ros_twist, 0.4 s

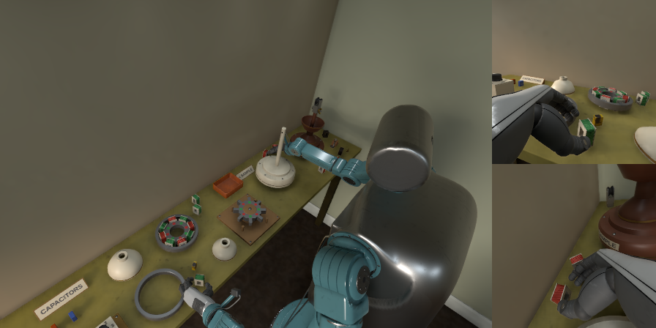R 694 -392 807, 72 35 -60, 16 -93 -34, 39, tips 15 20 124, 21 74 126, 4 74 125. L 411 352 807, 53 -56 -64, -80 -57 -17, 40, tips 15 -19 124, 21 -74 125, 4 -74 125. Base. Camera 51 621 1733, 47 -59 -65, -74 -67 8

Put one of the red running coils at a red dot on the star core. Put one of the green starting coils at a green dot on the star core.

right_twist: {linear: {x: 0.037, y: 0.016, z: -0.031}, angular: {x: 0.00, y: 0.00, z: 0.00}}
right_gripper: {position: 0.040}
right_thumb: {thumb_x: 0.000, thumb_y: 0.000, thumb_z: 0.000}
right_index: {index_x: 0.000, index_y: 0.000, index_z: 0.000}
right_middle: {middle_x: 0.000, middle_y: 0.000, middle_z: 0.000}
left_twist: {linear: {x: 0.025, y: -0.029, z: -0.030}, angular: {x: 0.00, y: 0.00, z: 0.00}}
left_gripper: {position: 0.041}
left_thumb: {thumb_x: 0.000, thumb_y: 0.000, thumb_z: 0.000}
left_index: {index_x: 0.000, index_y: 0.000, index_z: 0.000}
left_middle: {middle_x: 0.000, middle_y: 0.000, middle_z: 0.000}
cmd_vel: {linear: {x: 0.000, y: 0.000}, angular: {z: 0.000}}
